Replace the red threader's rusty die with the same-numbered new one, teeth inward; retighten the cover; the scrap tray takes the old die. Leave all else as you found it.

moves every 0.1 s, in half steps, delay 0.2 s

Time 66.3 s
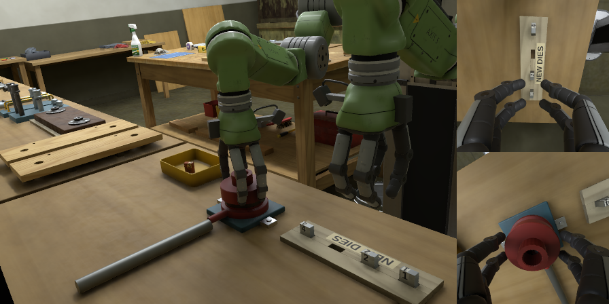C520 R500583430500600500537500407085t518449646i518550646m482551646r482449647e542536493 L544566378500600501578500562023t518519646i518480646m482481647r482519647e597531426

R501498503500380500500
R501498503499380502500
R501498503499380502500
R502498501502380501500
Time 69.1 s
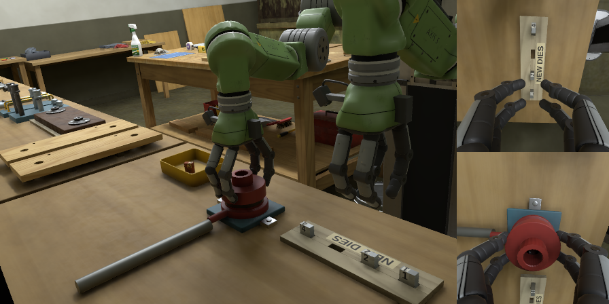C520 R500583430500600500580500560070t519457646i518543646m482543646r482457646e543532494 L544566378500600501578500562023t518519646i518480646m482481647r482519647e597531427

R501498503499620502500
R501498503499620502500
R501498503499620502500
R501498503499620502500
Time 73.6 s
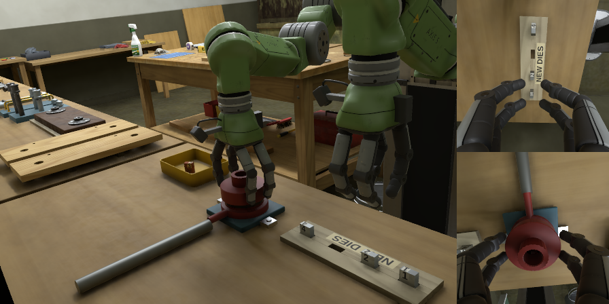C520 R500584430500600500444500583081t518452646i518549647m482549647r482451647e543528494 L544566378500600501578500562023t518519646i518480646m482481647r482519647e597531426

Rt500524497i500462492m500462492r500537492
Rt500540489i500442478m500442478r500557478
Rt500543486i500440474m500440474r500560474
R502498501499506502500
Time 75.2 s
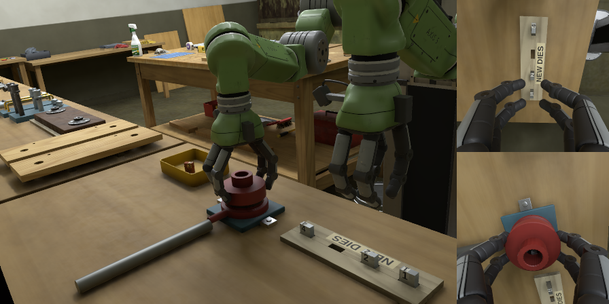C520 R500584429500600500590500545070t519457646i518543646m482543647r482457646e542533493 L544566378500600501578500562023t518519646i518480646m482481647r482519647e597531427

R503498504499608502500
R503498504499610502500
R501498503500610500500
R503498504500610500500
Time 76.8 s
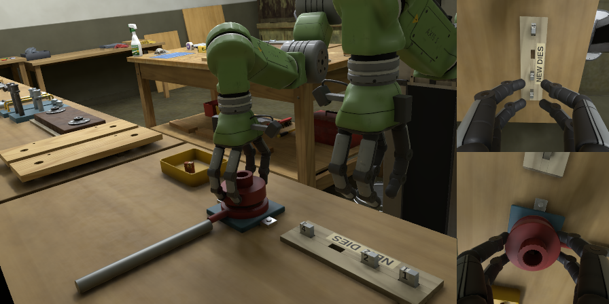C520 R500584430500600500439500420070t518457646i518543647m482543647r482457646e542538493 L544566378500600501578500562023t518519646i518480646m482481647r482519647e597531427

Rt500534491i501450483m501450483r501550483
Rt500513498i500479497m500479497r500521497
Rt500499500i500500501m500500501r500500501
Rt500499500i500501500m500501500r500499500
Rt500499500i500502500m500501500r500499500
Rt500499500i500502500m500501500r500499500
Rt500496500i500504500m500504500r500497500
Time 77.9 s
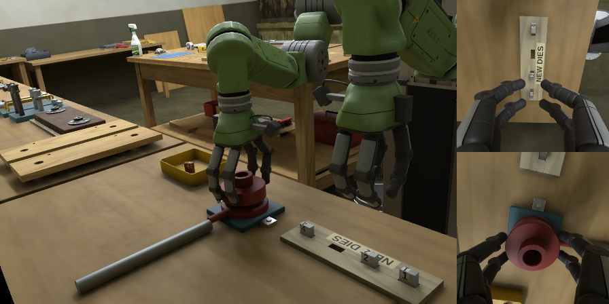C520 R500584429500600500436500423082t518450646i518549647m482549647r482451647e542538493 L544566378500600501578500562023t518519646i518480646m482481647r482519647e597531426

R501478503t500496500i500506500m500505500r500495500
R501456503
R501432503
R501418503r500499500
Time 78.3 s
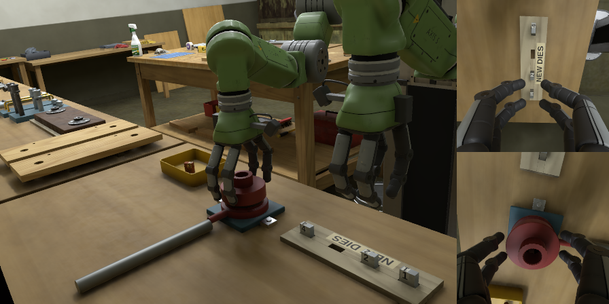C520 R500583429500600500436500423089t518447647i518552647m482553647r482447647e542538492 L544566378500600501578500562023t518519646i518480646m482481647r482519647e597531426

R502424501
R501444503
R503468504
hold
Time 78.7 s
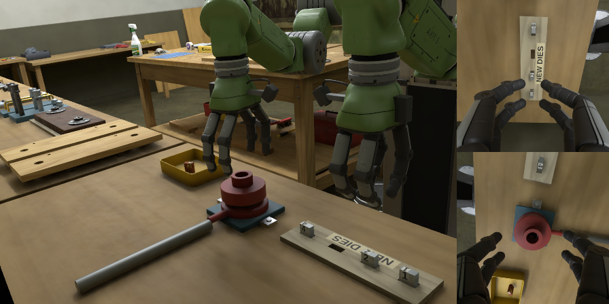C520 R500567429499600499436499423098t518443647i518557647m482557647r482443647e540532490 L544566378500600501578500562023t518519646i518480646m482481647r482519647e597531426

hold
hold
hold
hold
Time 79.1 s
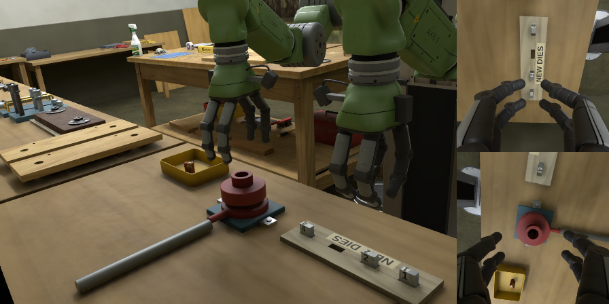C520 R500563430500600500436500423098t518443647i518557647m482557647r482443647e540528490 L544566378500600501578500562023t518519646i518480646m482481647r482519647e597531426

R501498503
hold
hold
hold
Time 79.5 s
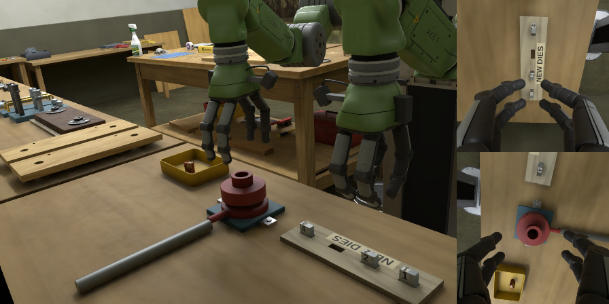C520 R500563430500600500436500423098t518443647i518557647m482557647r482443647e540528490 L544566378500600501578500562023t518519646i518480646m482481647r482519647e597531427

hold
hold
hold
hold
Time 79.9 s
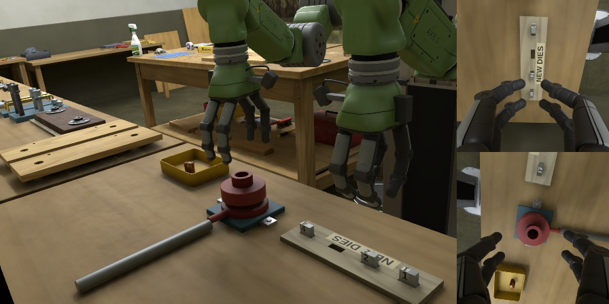C520 R500563430500600500436500423098t518443647i518557647m482557647r482443647e540528490 L544566378500600501578500562023t518519646i518480646m482481647r482519647e597531427

done
